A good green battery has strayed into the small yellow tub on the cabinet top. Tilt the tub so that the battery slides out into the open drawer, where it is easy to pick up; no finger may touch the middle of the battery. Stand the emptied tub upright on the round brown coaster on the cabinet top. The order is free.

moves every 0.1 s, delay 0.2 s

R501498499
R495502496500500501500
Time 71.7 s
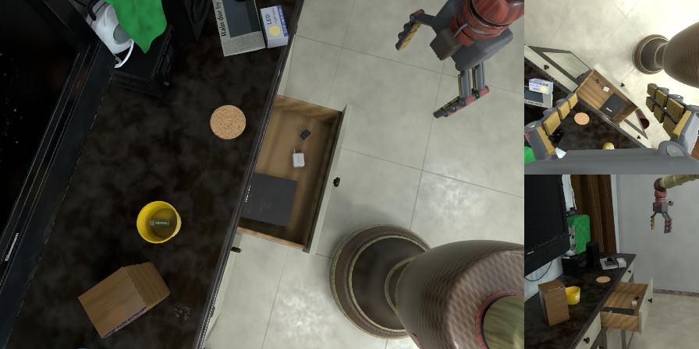C580 R573650325500600500550500413132e628567237

R485506493499499502500
R474512488498498503500
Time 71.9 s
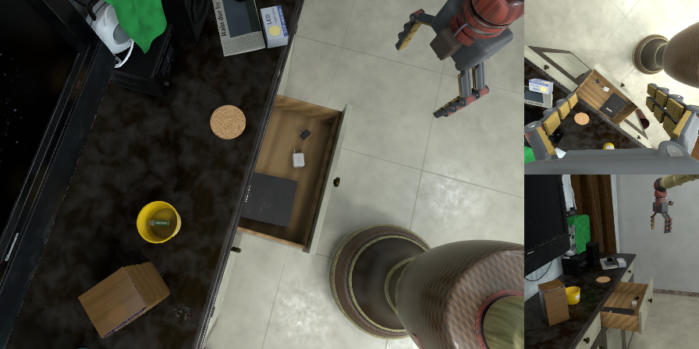C580 R572650325499600500550500413132e627567237

R466516486497498504500
R460520483497497506500
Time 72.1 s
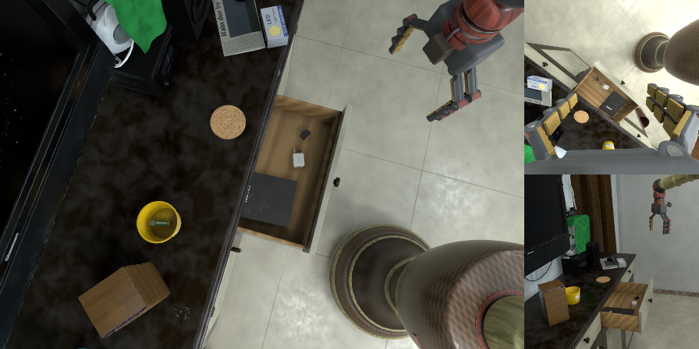C580 R567652322498600498551500414132e626568237

R456521481496497507500
R454521480496497508500
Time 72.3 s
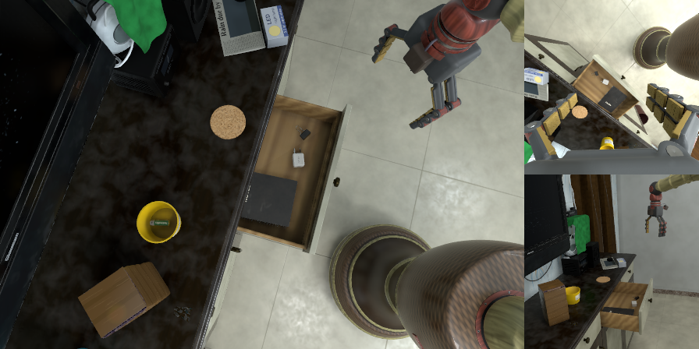C580 R557658318493600495553500415132e623569239

R453521480496497508500
R453522480496496508500
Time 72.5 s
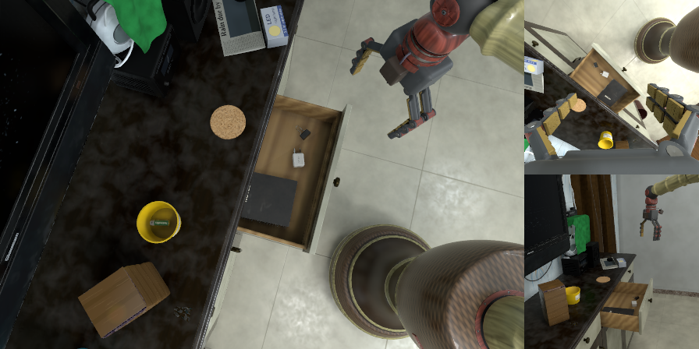C580 R550661315490599493554499416132e620570240

R453522480495496509500
R453522481495496509500
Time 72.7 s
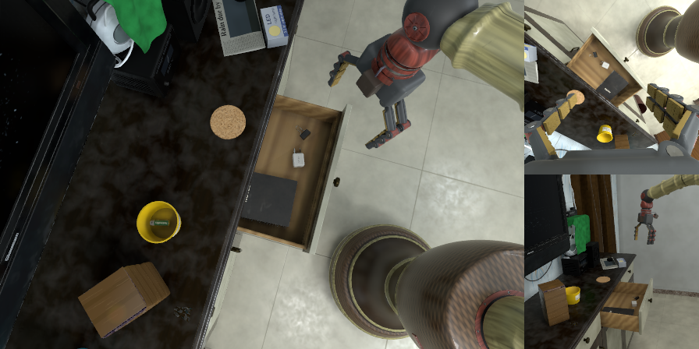C580 R537667310485598489557500418132e616572241

R453521481495496509500
R453521480495496510500
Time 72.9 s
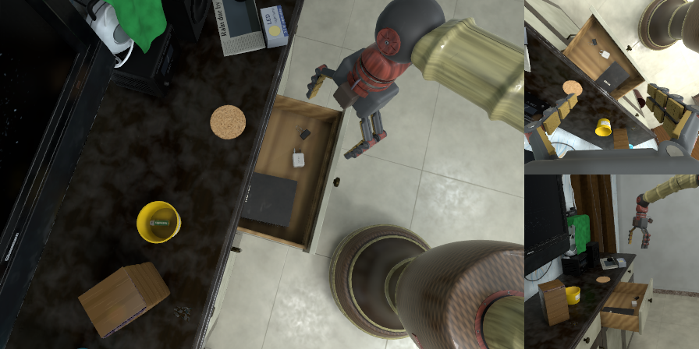C580 R530671307481597486559500419132e612575243

R453521481495496510500
R453521481495496510500
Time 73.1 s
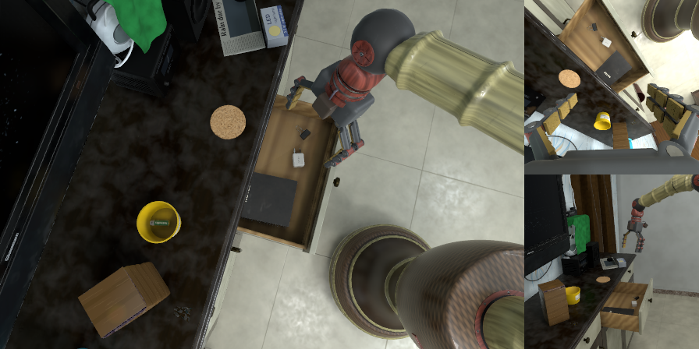C580 R520676303476595482561500421132e607578245

R453521481494496510500
R453521480494496510500
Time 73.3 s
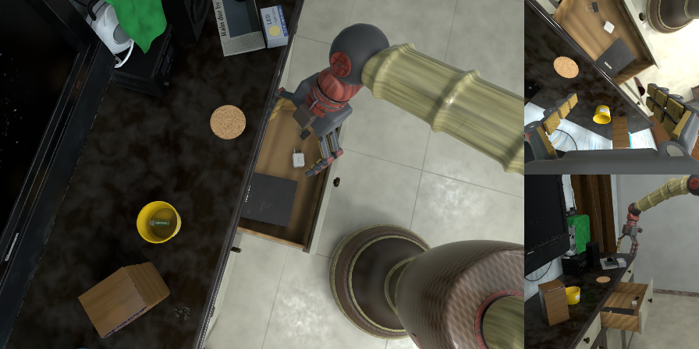C580 R510680299471593477563501423132e602581247

R454522481495496510500
R453521480495496511500
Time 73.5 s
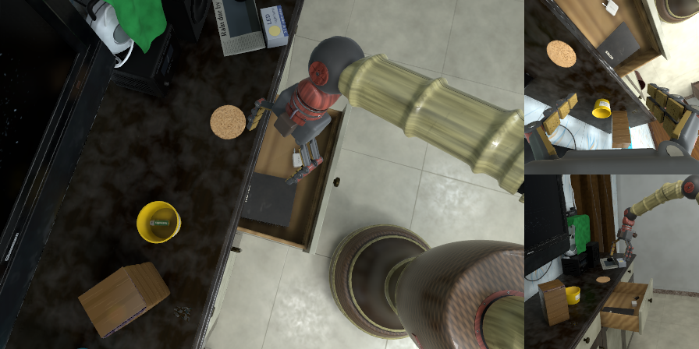C580 R501685295466590473565502424132e597586249

R453521481494496511500
R453521481494495511500
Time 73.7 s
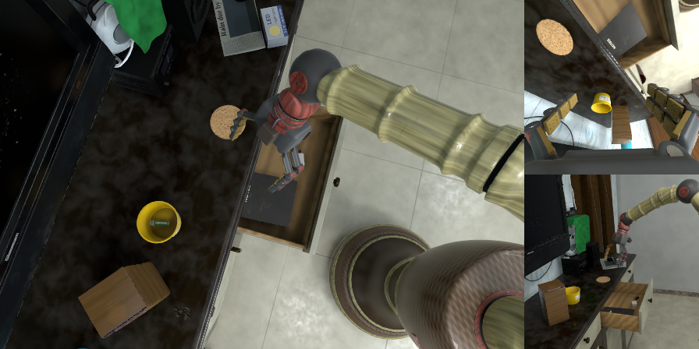C580 R491690291461587468567503426132e592590250

R453521481494495511500
R454521480494496511500
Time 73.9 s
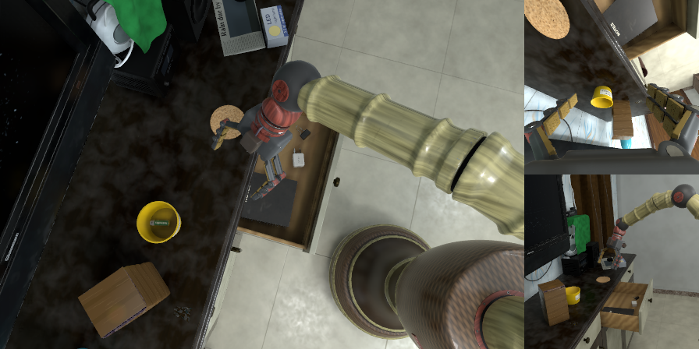C580 R481694287457583463570504428132e586596252

R455521480494496511500
R457520482495496511500
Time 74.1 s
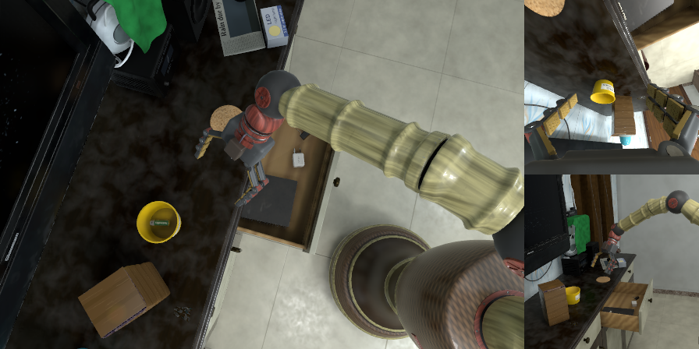C580 R471699283453578458572506431132e581603254

R460518483495496511500
R466515485495497510500
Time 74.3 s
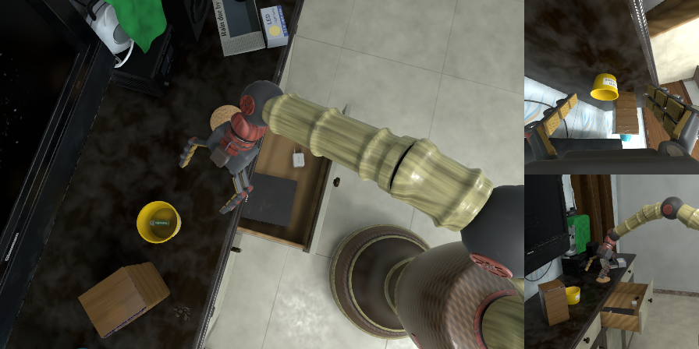C580 R462704279450573454574508433132e575610255

R472513487495497508500
R477510489497498506500
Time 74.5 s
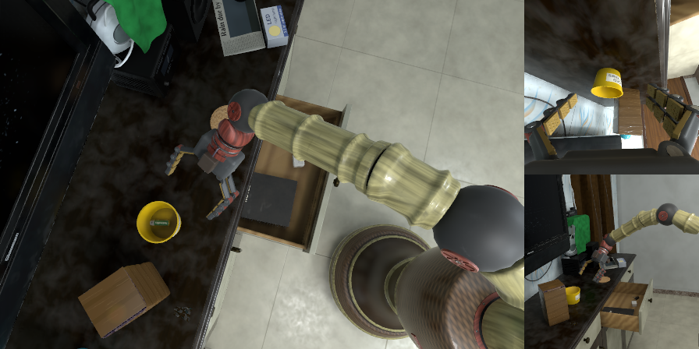C580 R455708276447568450575510434132e571617256

R482509490
R489504493
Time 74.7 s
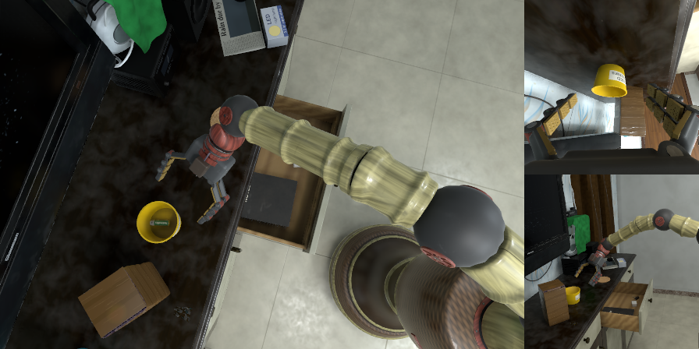C580 R449710273445565447576511436132e567623257

hold
R500497500
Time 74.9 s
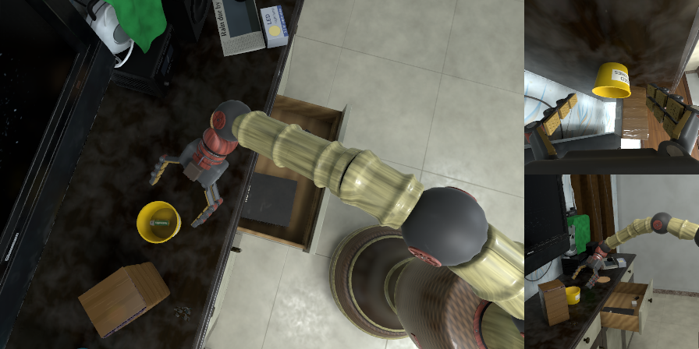C580 R446712272445564447576512436132e566625256

R502498500
hold
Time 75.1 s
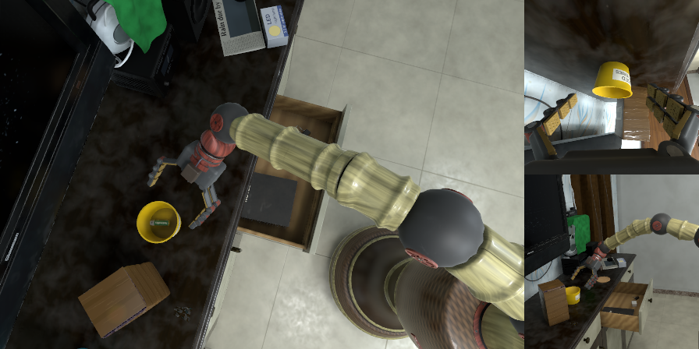C580 R446712272444564447575512436132e566625256

hold
hold
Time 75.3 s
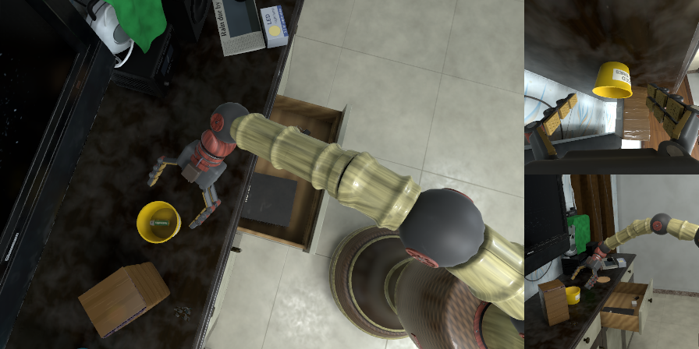C580 R446712272444564447575512435132e566625256

R503497499
R503496499
R503496499
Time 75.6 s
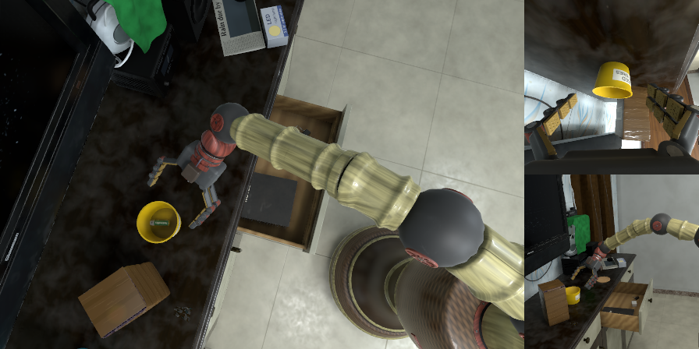C580 R446712272444564447575512435132e566625256

hold
hold
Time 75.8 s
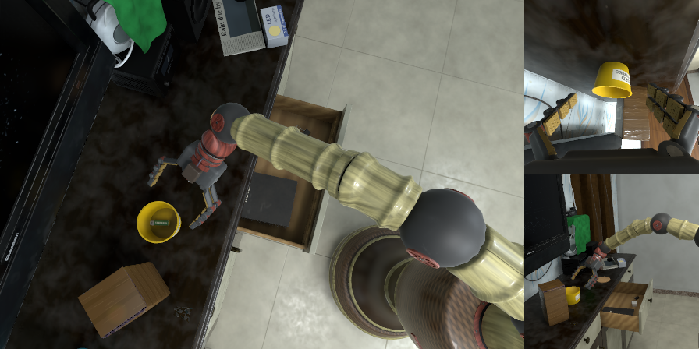C580 R446712272444564447575512435132e566624256

hold
R494506493500500500489
R487514486
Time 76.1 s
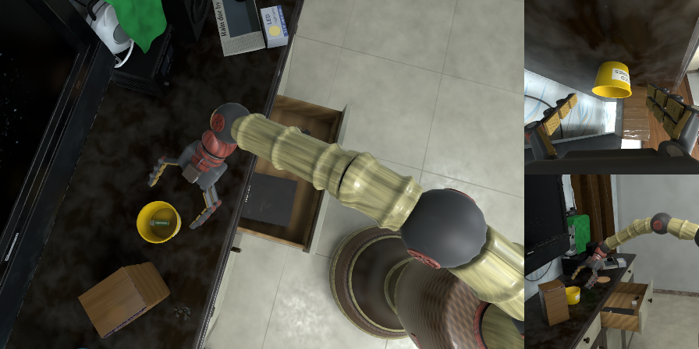C580 R446712272444564447575512435132e566624256

R482522480499500500500
R481522480
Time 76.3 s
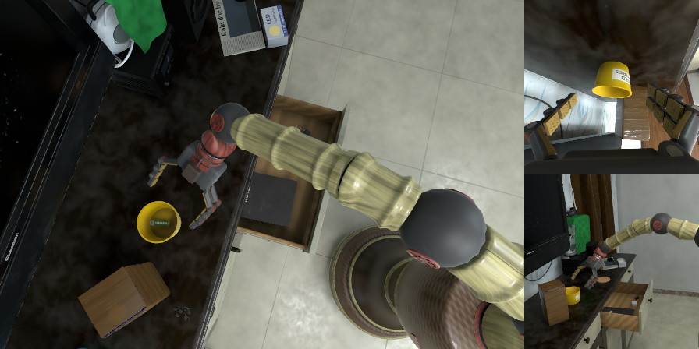C580 R445713270444564447575512435132e564627255

R483519482
R487515485500500501478
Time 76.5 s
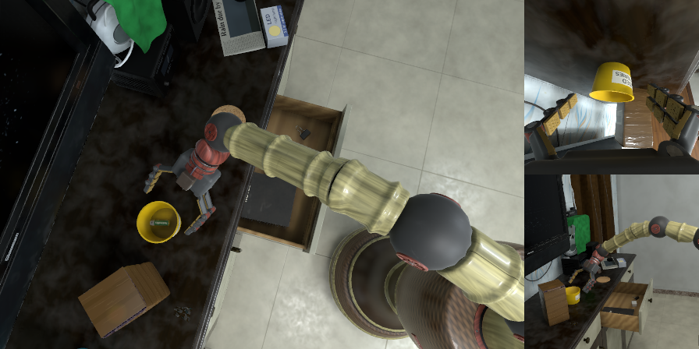C580 R440718266445564446576511435131e561632254

R491510489
R494508491
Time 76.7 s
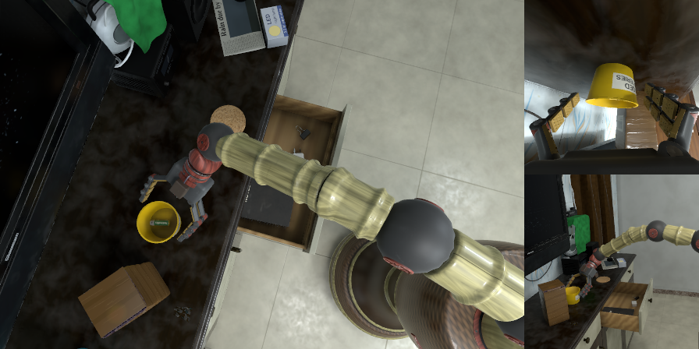C580 R436723262445564446576511436114e559636253

R497503495
hold
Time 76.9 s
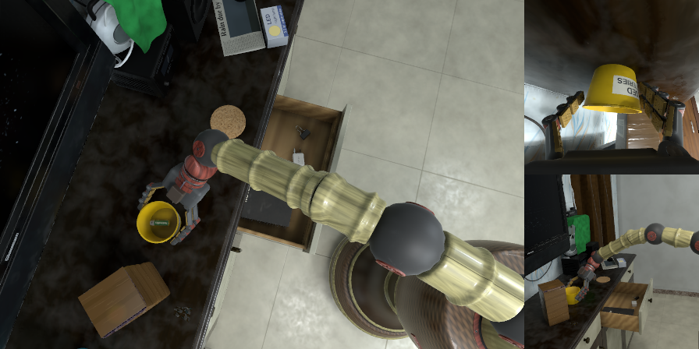C580 R435725260445564446576511436107e557638252

hold
R502497500500501500486
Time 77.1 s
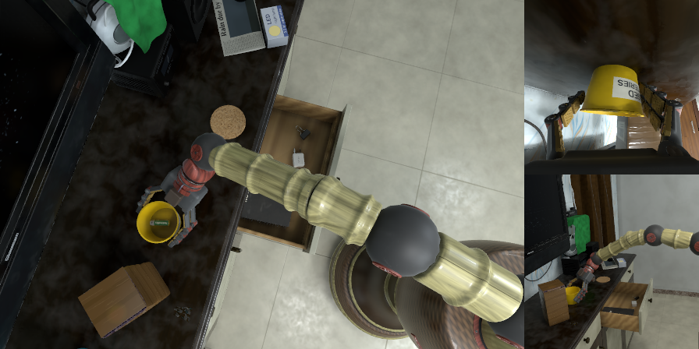C580 R434726260445564446576511436107e557638252

hold
hold
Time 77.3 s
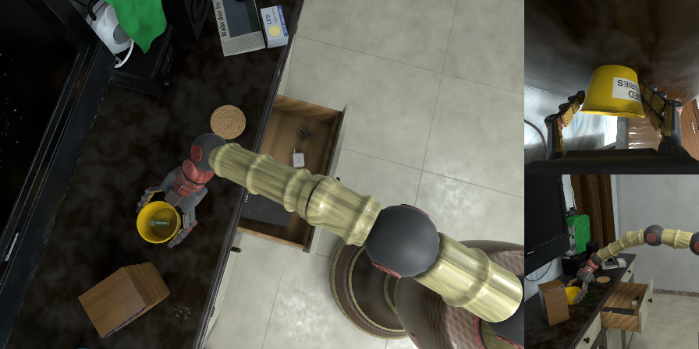C580 R434726260444563446576512436107e557638252

hold
hold
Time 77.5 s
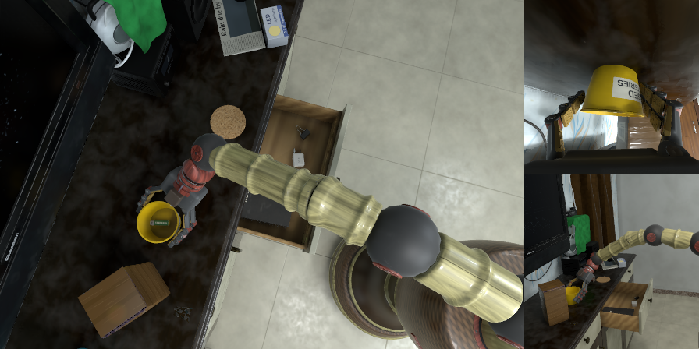C580 R434726260444564447575511435107e557638251

hold
hold
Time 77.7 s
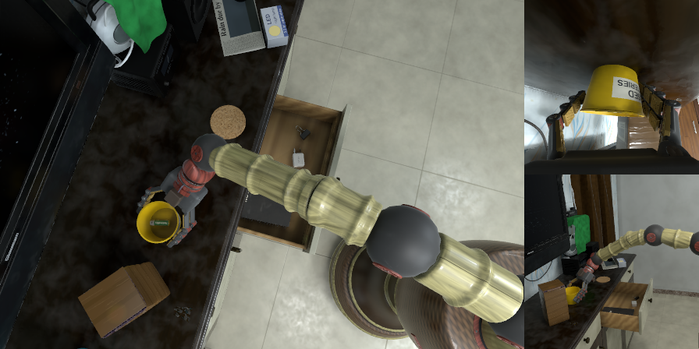C580 R434726260444564447575511435098e557638251

hold
hold
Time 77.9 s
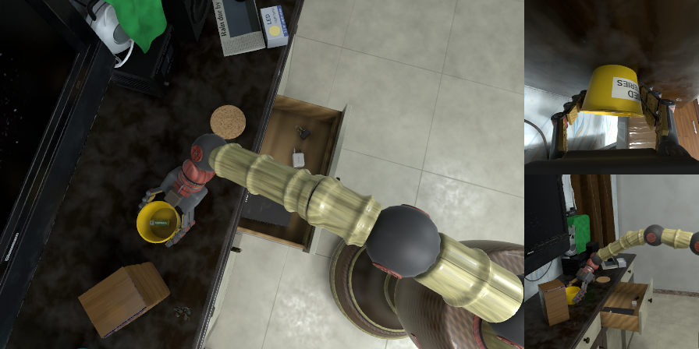C580 R434726260444564447575511435095e557638251

R505490500500499500500
R509482500501497500500
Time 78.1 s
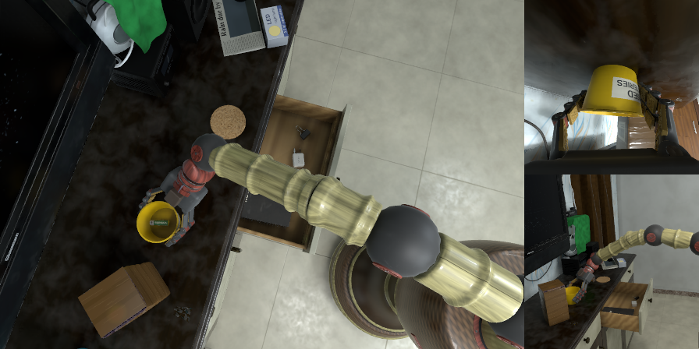C580 R434726260444564447575511435095e557638251

R519476502502494500500
R530477503503491498500
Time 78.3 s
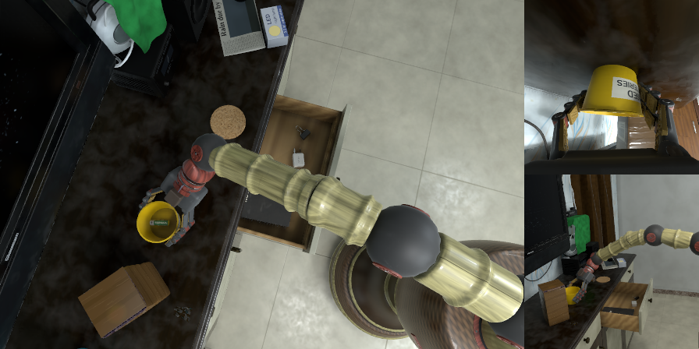C580 R434725260445564446576511436095e558636252

R543480508505488496500
R550484511508486494500
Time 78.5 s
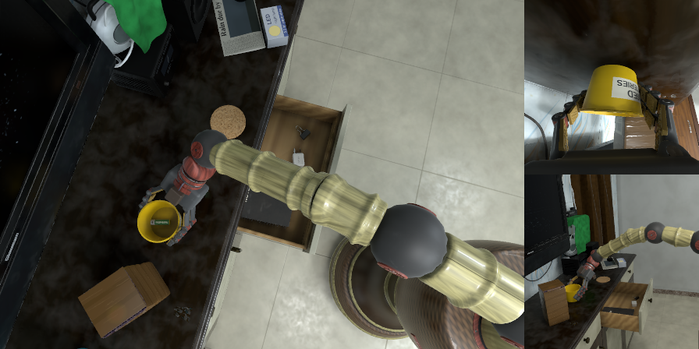C580 R439720260447565445579512439094e560631252

R555489515511486493500
R557493518512486493500
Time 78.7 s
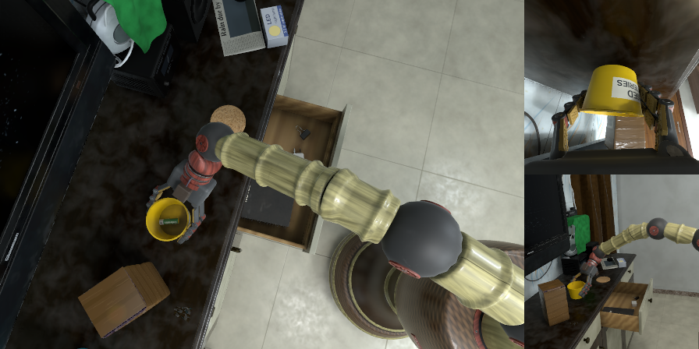C580 R447717262454568443584512447094e564626253

R557496520512485493500
R556499523513485494500
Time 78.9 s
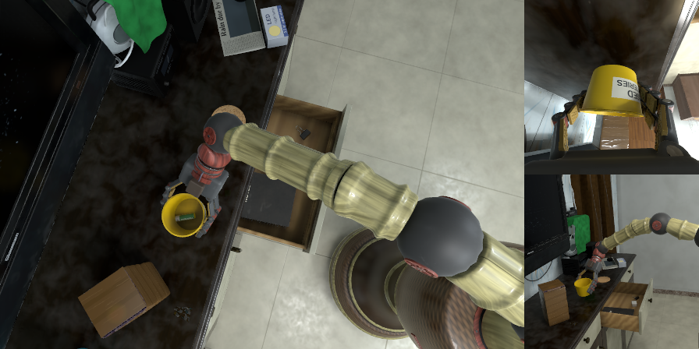C580 R461715267464576446590512458094e567619253

R554502525513485494500
R554503527513486495500
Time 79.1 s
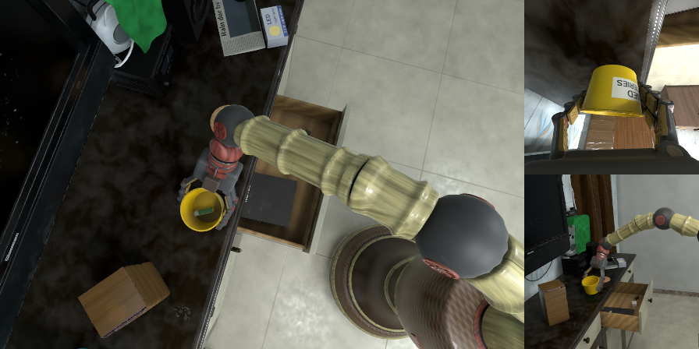C580 R469715270471580448593512466094e571615254

R553506529514486495500
R551507531515486496500
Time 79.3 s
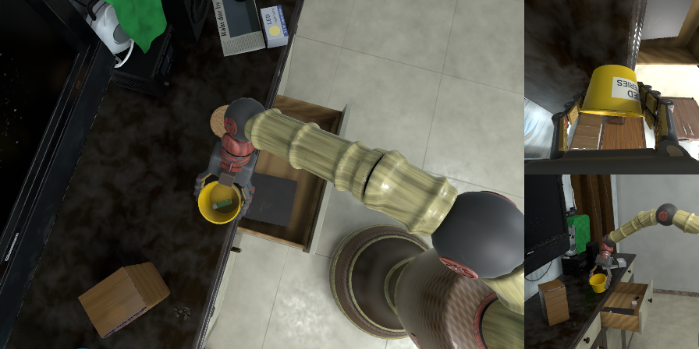C580 R480716276478586453596512476094e575611254

R549511533515486497500
R547513534515486497500
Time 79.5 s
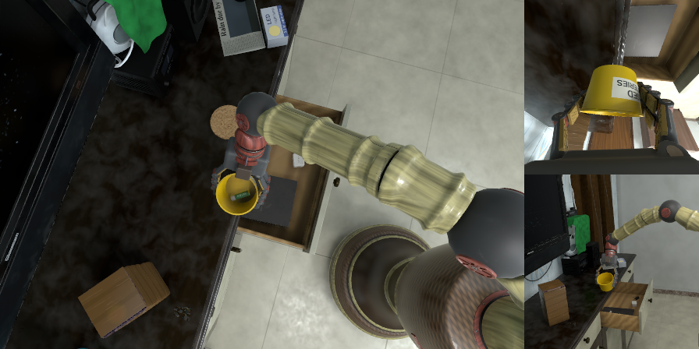C580 R492718283485591462599511489094e578607254

R544517536515486498500
R541520537515486499500
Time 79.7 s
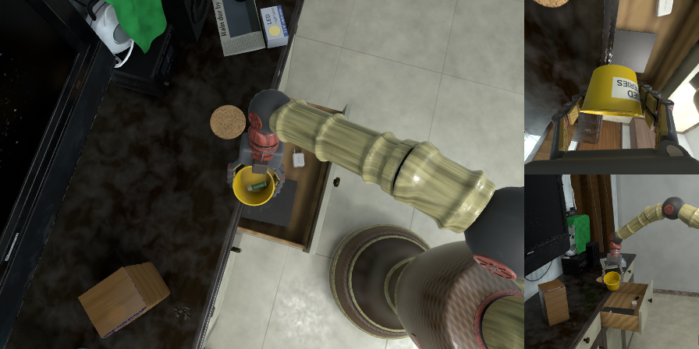C580 R499720289488594468599511497094e582605255

R537526537515487500500
R532531536515487500500
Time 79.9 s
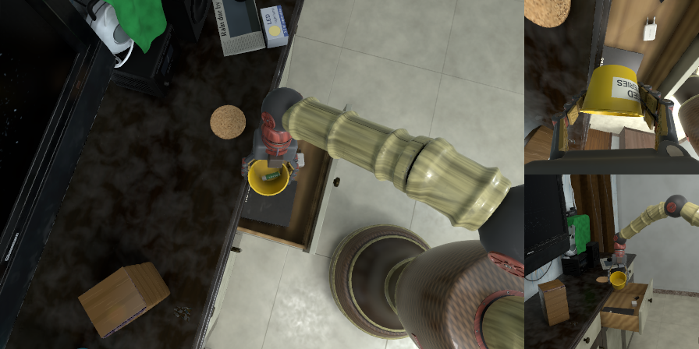C580 R507724296492597477599510508094e584603255

R525537533515488501500
R517540529513489501500
